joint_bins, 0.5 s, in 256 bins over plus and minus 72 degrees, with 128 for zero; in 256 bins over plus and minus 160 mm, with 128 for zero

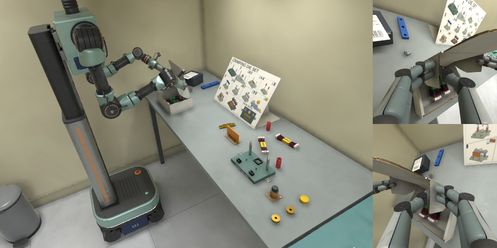R joints -4 -2 112 40 -68 75, 520 -88 191, 58 61 -54, 39 -79 -47, 4, tips 0 -13 148, 12 7 146, -12 9 146. L joints -7 4 116 39 -64 81, 514 124 190, 63 -54 -56, -32 -84 45, 3, tips 0 11 147, 12 -8 146, -12 -9 146. Torso joints 820. Base. Camera 18 -1342 815, 31 77 -56, 90 -42 -9

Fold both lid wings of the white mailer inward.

106 131 115 186 167 49 0 128 128 128 128 128 128 128 128 128 106 128 115 188 172 43 0 128 128 128 128 128 127 128 128 128 128 128 128 128
